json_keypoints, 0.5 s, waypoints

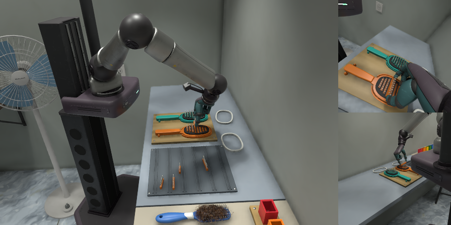R 435 49 67, -22 -17 -96, -27 96 -11, 34, tips 15 13 124, 15 79 125, 6 44 72, -10 40 64, -22 40 58. Base. Camera 604 -876 647, -26 83 -49, 96 27 -6
{"arm": {"points": [461.0, 68.9, 182.8, 441.9, 23.0, 70.3, 427.4, 74.4, 64.6], "thumb": [14.5, 12.8, 124.3], "index": [14.8, 79.5, 125.1], "middle": [5.9, 43.5, 72.3], "ring": [-9.6, 40.0, 64.0], "little": [-21.6, 39.8, 57.7]}, "base": [0.0, 0.0, 0.000]}

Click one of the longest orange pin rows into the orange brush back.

{"arm": {"points": [459.7, 69.8, 164.9, 440.3, 25.3, 52.2, 426.6, 74.1, 46.8], "thumb": [14.3, 14.4, 124.2], "index": [14.9, 77.6, 125.0], "middle": [5.9, 43.5, 72.2], "ring": [-9.6, 40.1, 63.9], "little": [-21.4, 39.8, 57.5]}}
